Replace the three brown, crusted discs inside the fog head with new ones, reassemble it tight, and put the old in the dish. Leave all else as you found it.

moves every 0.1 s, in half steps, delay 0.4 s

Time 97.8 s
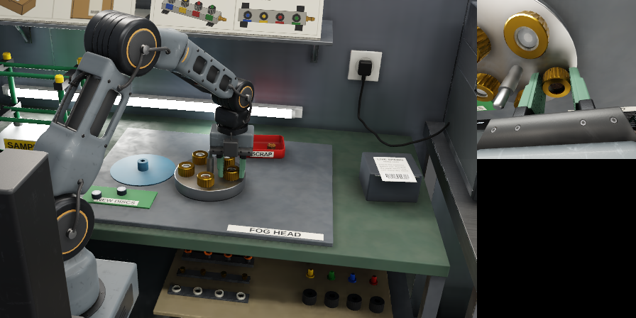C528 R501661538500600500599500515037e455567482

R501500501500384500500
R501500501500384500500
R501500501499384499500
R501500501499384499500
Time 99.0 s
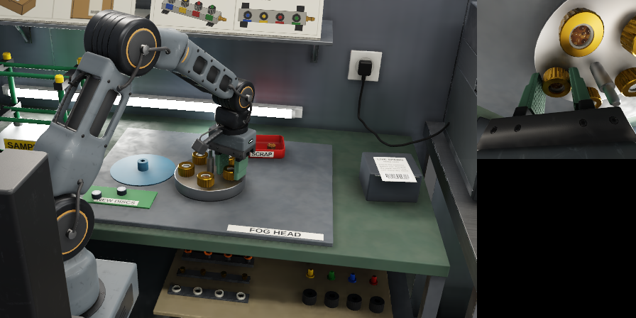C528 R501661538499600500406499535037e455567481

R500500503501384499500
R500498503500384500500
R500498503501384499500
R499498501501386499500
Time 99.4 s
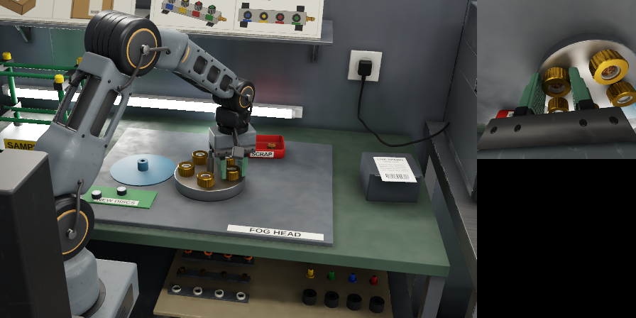C528 R502661538500600500414500449037e455567481

R499498501500384500500
R499498501500382500500
R499498501500392500510
R499500501500428500506
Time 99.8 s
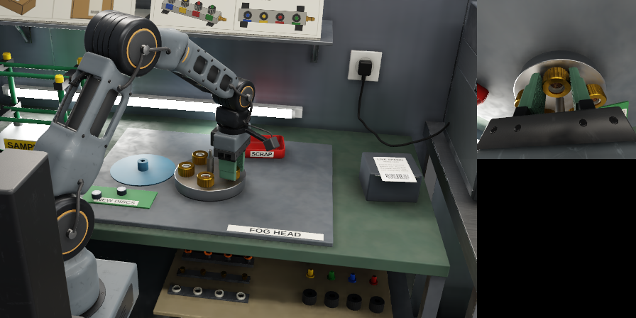C528 R502661538500600500483500401037e455567481

R499500501500474500500
R500500500500538500500
R500500500500590500500
R500500500500612500500
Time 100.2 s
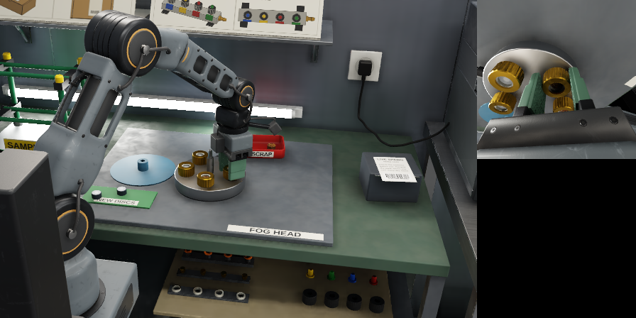C528 R502661538500600500554500416037e455567481

R500500500500616500500
R500500500500618500500
R500500500500618500500
R500500500500616500500
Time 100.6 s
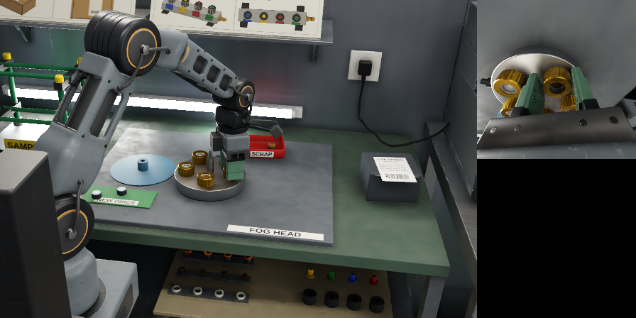C528 R502661538500600500505500400043e455567482

R500500500500616500500
R500500500500614500500
R500500500500614500500
R500500500500616500500
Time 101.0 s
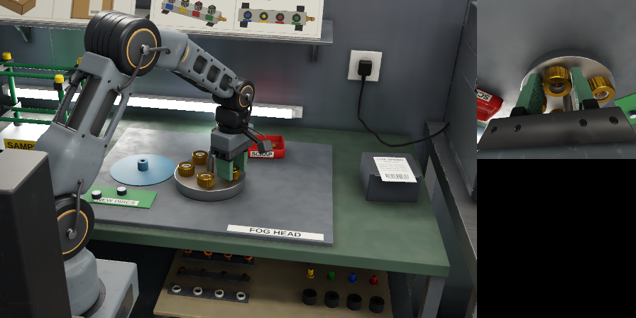C528 R502661538500600500426500433043e455567482

R500500500501618499500
R500500500501616499500
R499498499501616501500
R500498500501616501500
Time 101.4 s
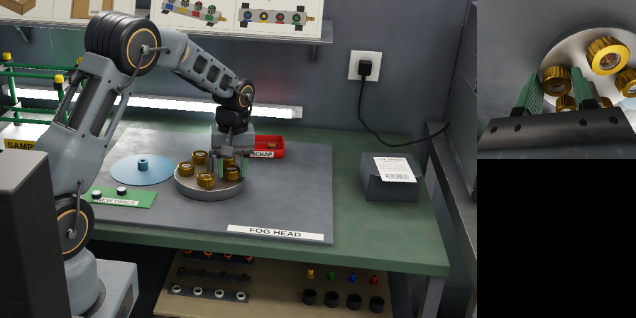C528 R502661538500600500401500514043e455567482

R500500500500616500500
R500500500500614500500
R500500500501614501500
R500500500501616501500
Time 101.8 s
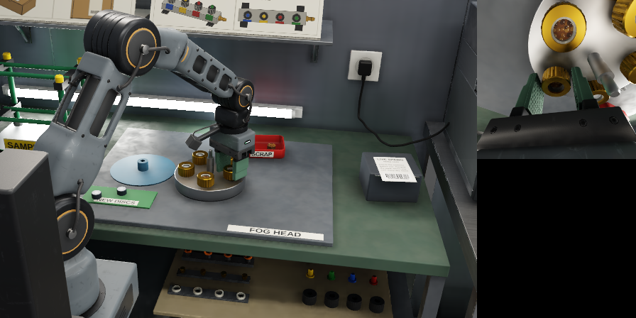C528 R502660538500600500448500585043e455567481

R500500500500616500500
R500500500500616500500
R500500500500616500500
R500500500500614500500
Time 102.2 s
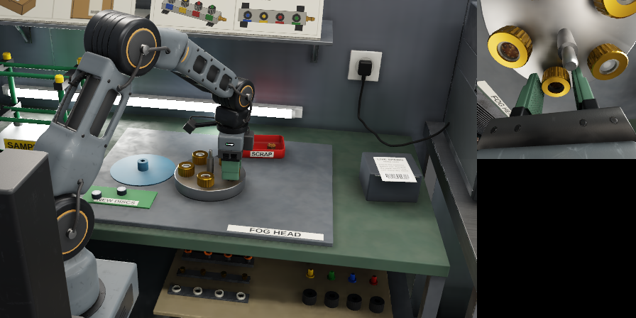C528 R502660538500600500532500595043e455567481

R500500500500616500500
R500500500500616500500
R500500500500608500483
R500500500501572499500
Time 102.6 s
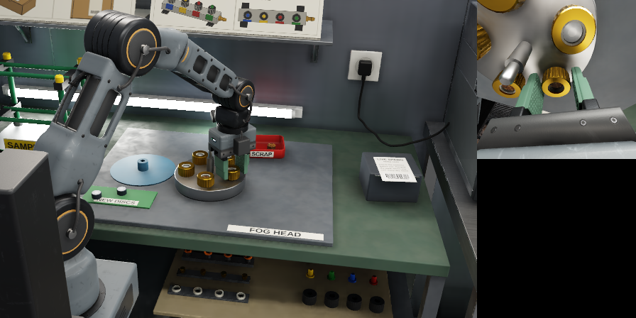C528 R502660538500600500593500536043e455567481

R500500500501532499500
R500500500500510500500
hold
hold
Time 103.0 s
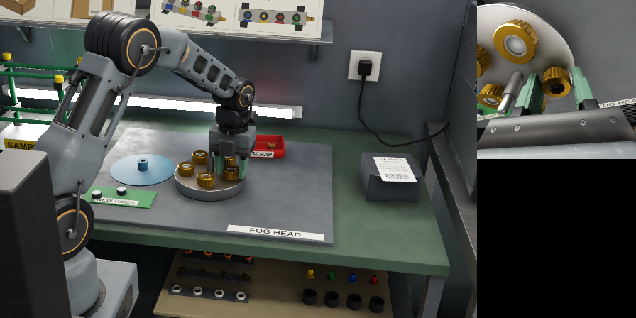C528 R502661538500600500593500463041e455567481

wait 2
R500500500500452500500
R500500500500402500500
R500500500500386500500
R500500500500386500500
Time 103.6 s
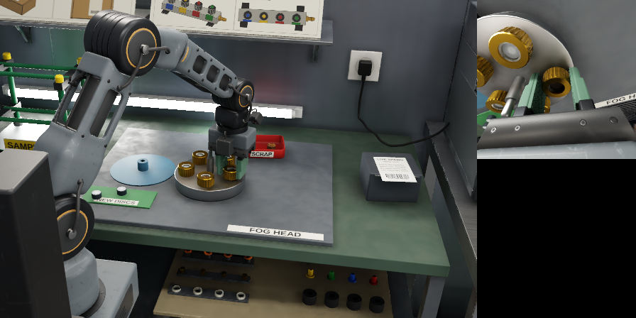C528 R502661538500600500591500459037e455567481

R500500500499384499500
R500500500499384499500
R500500500499382499500
R501500501500384500500
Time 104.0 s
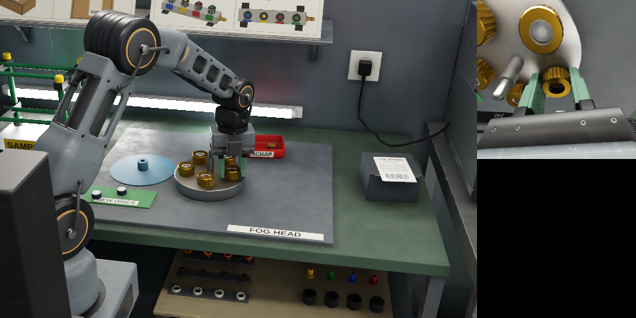C528 R501660538500600500593500536037e455567481

R501500501500384500500
R501500501499384499500
R501500501499384499500
R501500501499384499500
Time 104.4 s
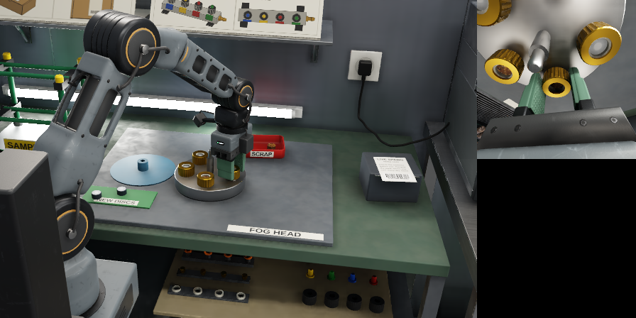C528 R501660538500600500531500595037e455567481

R501500501499384499500
R501500501499384499500
R501500501499384499500
R501500501499384499500
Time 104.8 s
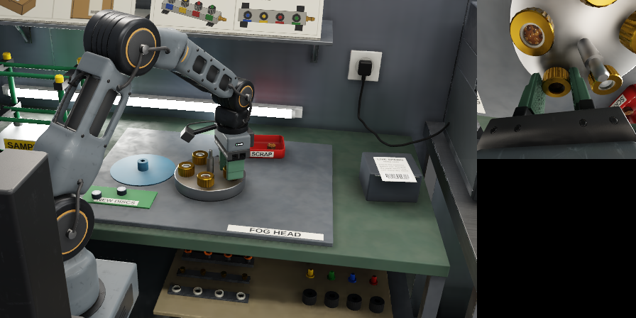C528 R501660538500600500447499585037e455567481

R501500501500382497500
R500500503500384497500
R500500503500386497500
R500500503500384497500
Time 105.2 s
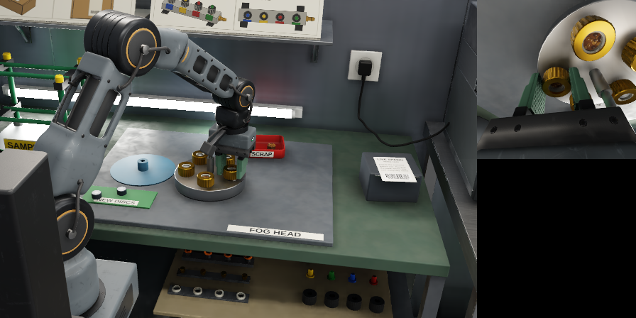C528 R501660538499600500401499513037e455567481

R500500503501382499500
R500500503501384499500
R499500501501386499500
R499500501500384500500
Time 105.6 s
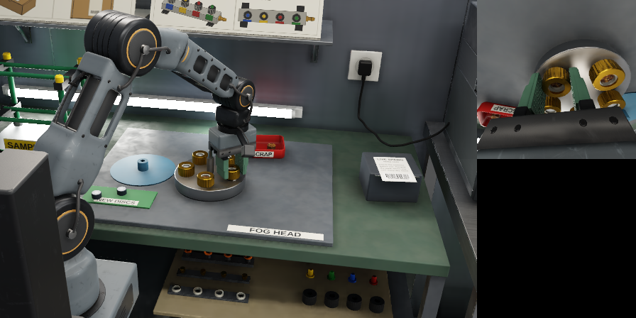C528 R502660538500600500426499432037e455567481

R499500501500384500500
R499500501500390500510
R499500501500426500506
R500500500500474500500
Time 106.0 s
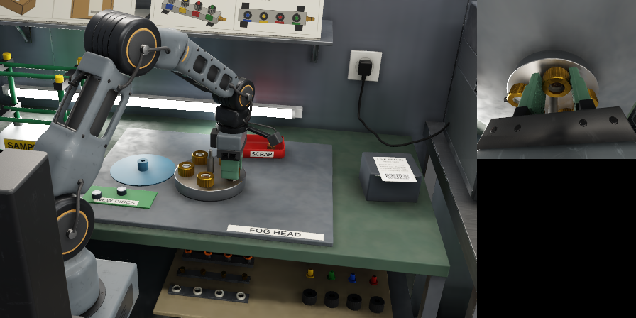C528 R502660538500600500505500400037e455567481

R500500500500538500500
R500500500500590500500
R500500500500612500500
R500500500500616500500
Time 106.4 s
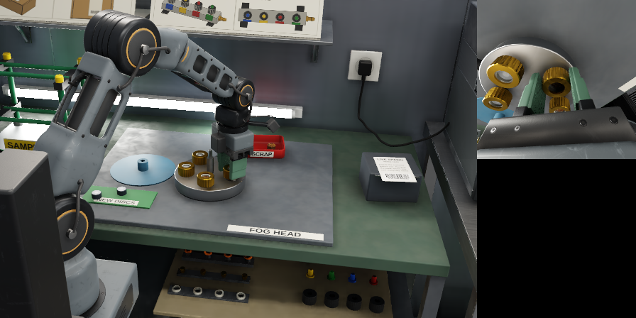C528 R502660538500600500556500417043e455567481

R500500500501616499500
R500500500501614499500
R500498500501614501500
R500500500501616501500
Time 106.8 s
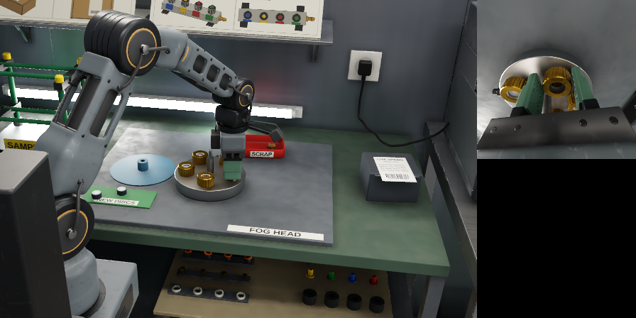C528 R502660538500600500483500401043e455567481

R500500500500616500500
R500500500500614500500
R500500500500616500500
R500500500501608501483
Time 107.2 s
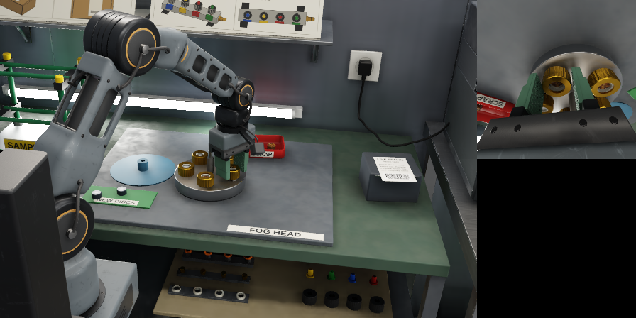C528 R502660538500600500413500450043e455567481

R500500500501572501500
R500500500500524500500
R500500500500462500500
R500498500500410500500
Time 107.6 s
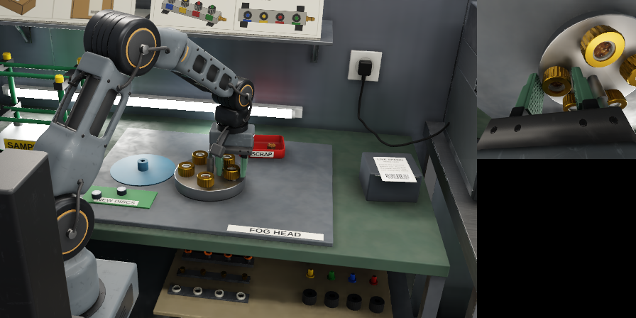C528 R502660538500600500405500532043e455567481

R500498500499386499500
R500498500499382499500
R500496500500382500500
R500496500500382500500
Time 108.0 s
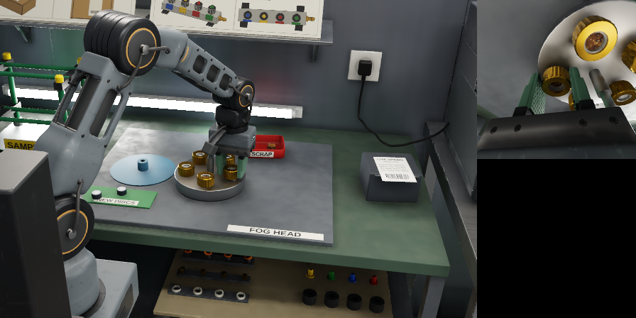C528 R502660538500600500401500511037e455567481

R500496500499384499500
R501496501499384499500
R501494501500382500500
R501494501500382500500
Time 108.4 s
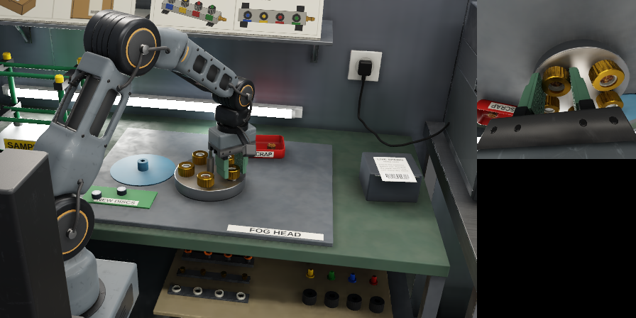C528 R501660538500600500429500430037e455567481

R500496500500384500500
R500498500500392500500
R500498500500432500500
R500500500500476500500
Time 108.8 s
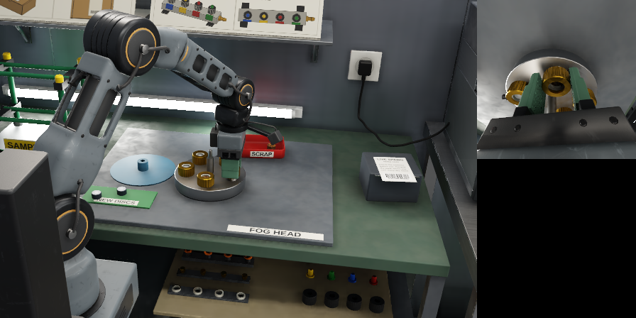C528 R502659538500600500510500400037e455567481

hold
hold
R500484500
R500470500
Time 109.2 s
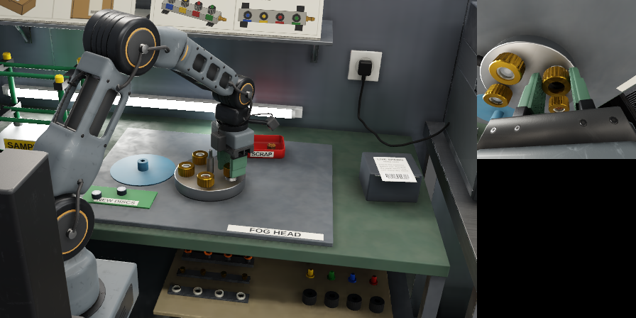C528 R502659538500600500559500419037e455567481

R501470499
R506480500500506500500
R527490505500524500500
R549500508500544500500
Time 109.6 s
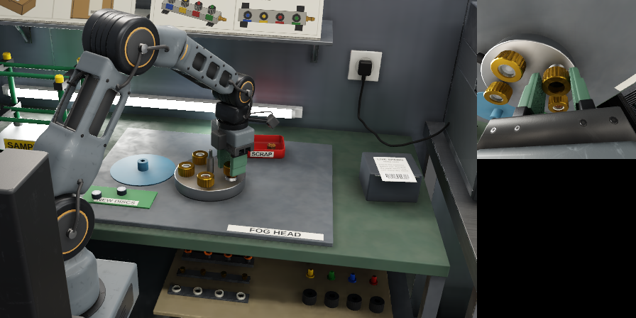C528 R502656538500600500558500419037e454566480

R567516511500558500500
R570532511500562500500
R552552508500544500500
R524564506501522499500
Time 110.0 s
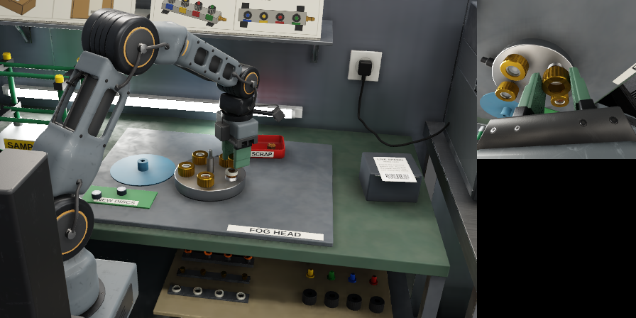C528 R507654539500600500543500410037e457568481

R507552501
R501534499
R500518500500500500500
R499510501
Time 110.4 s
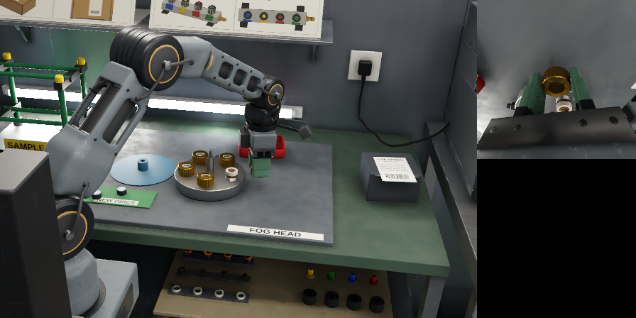C528 R518664541500600500512500401037e465576486

hold
hold
R500502500500500500510
hold
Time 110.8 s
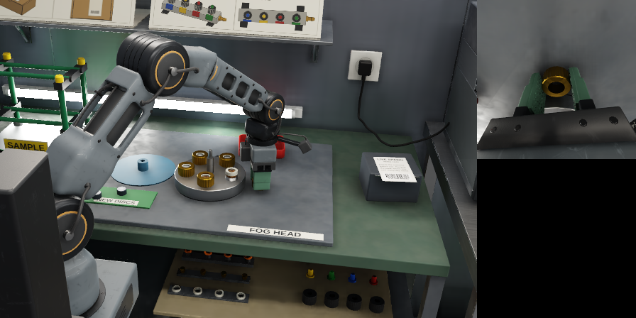C528 R518669541500600500511500401037e467578488

hold
hold
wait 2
R500496500
R500484500
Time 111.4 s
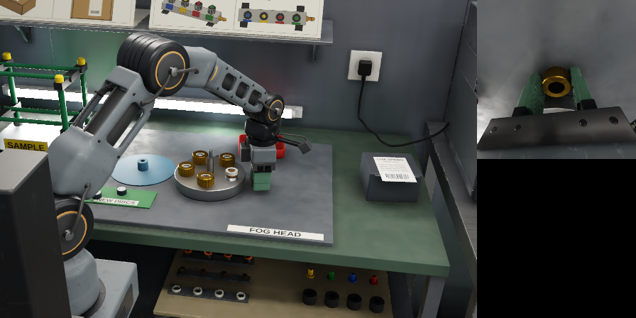C528 R518669541500600500511500401047e467578488

R500466500
R499446499
R491436498500502500489
R468450493500506500500
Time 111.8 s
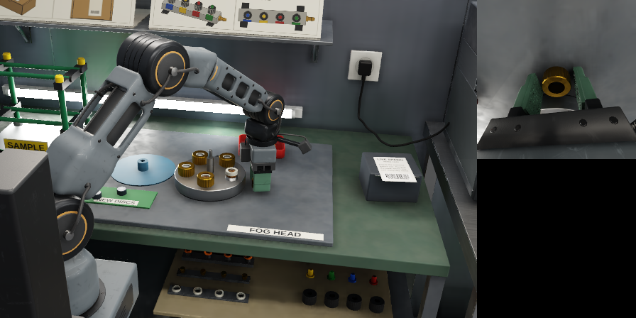C528 R518668541500600500511500401047e466578487

R444474491500510500500
R433490489500514500500
R433498489499514501500
R456500493499510501500
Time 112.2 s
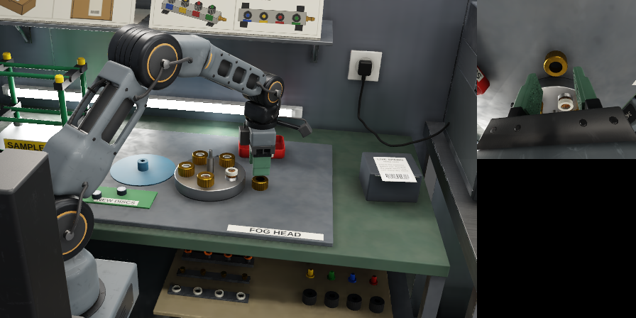C528 R515656541500600500509500400046e462572484

R479500497
hold
R500500500500500500500
hold
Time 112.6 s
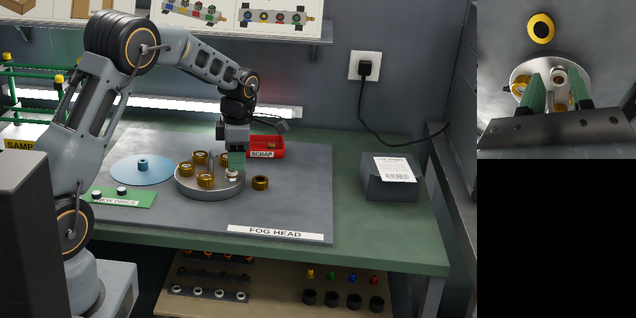C528 R502655538500600500499500400036e454566480

R500500500
R500502500
R500508500
R503514500
R500518500
R500518500
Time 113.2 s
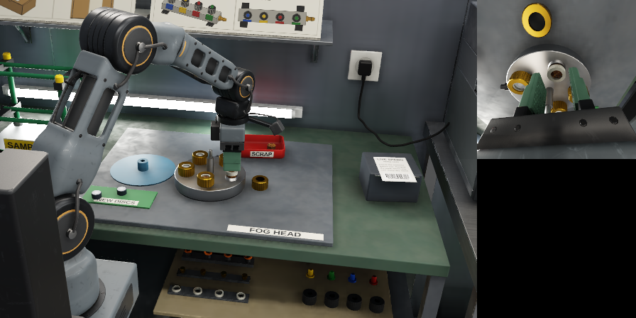C528 R502655538500600500499500400036e454566480

R500512500
R500508500
R500504500
hold
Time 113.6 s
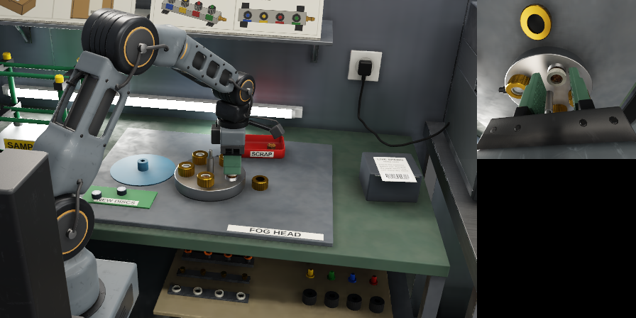C528 R502658538500600500499500400036e455567481

R500500500500500500485
hold
hold
hold
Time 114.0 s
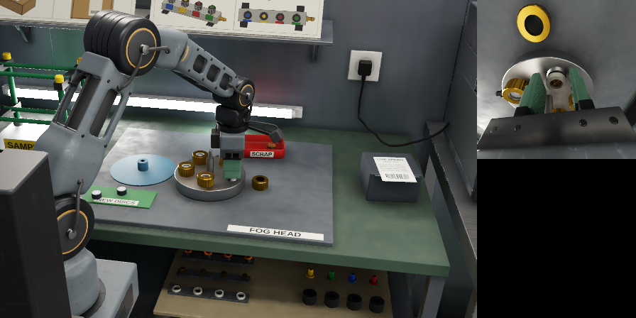C528 R502660538500600500499500400036e455567481

hold
hold
hold
hold
R500486500
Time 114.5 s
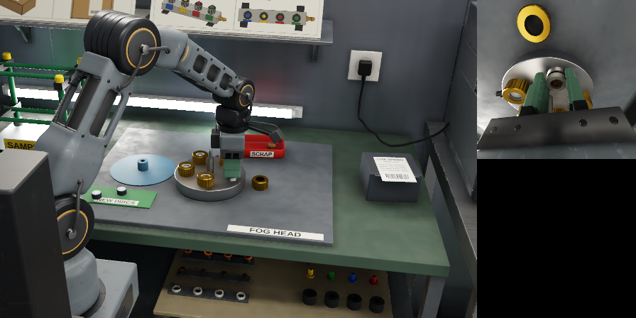C528 R502660538500600500499500400026e455567481

R503474497
R516478485
R533492468
R551512452
R559528443
R550548453
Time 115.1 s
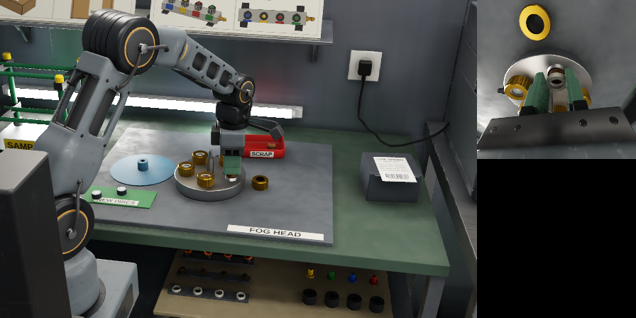C528 R502657538500600500499500400026e455566480

R531560471
R513552488
R503534497
R499520499
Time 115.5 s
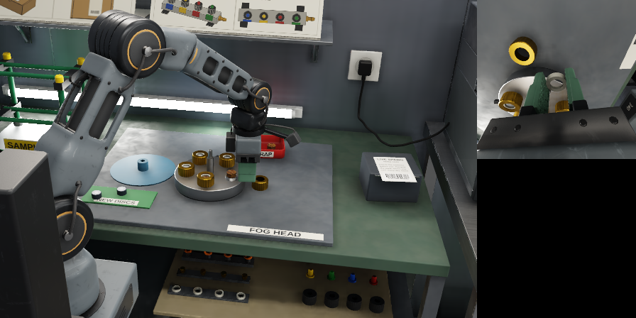C528 R513660527500600500499500400026e461568477

R500510500
hold
hold
R500502500500500500510
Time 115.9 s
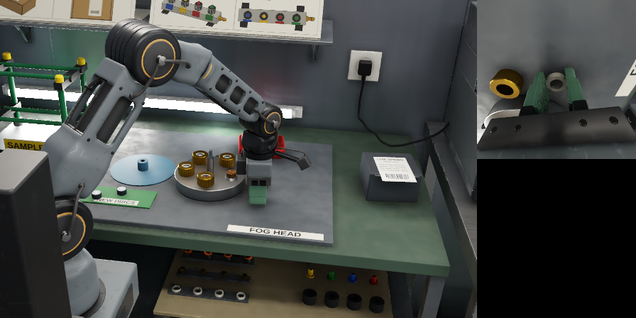C528 R516670525500600500499500400026e464571479

hold
hold
hold
hold
hold
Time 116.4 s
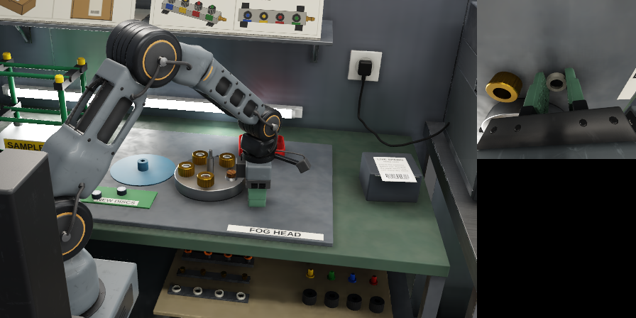C528 R516671525500600500499500400029e464571479

R500492500
R499476501
R491454510500500500493
R476432524
R458432538
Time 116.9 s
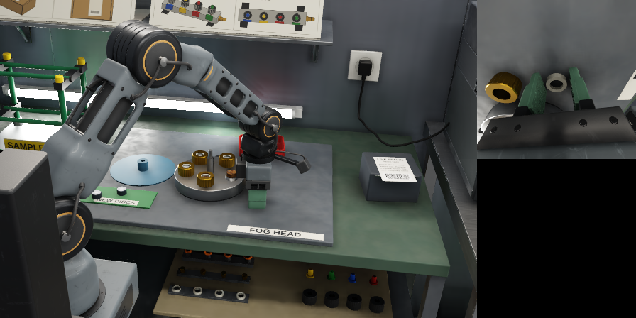C528 R516670524500600500499500400036e464571479

R442454553
R444480554
R460498539
R480506520
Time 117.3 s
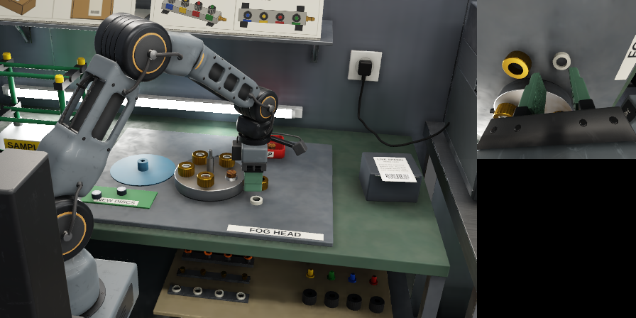C528 R511658529500600500499500400034e458566477

R493504507
hold
R500500500
hold
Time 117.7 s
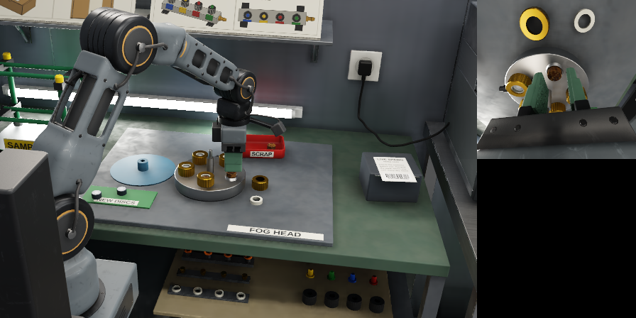C528 R502656538500600500499500400029e454566480

R500506500
R500512500
R500518500
R500520500
R500516500
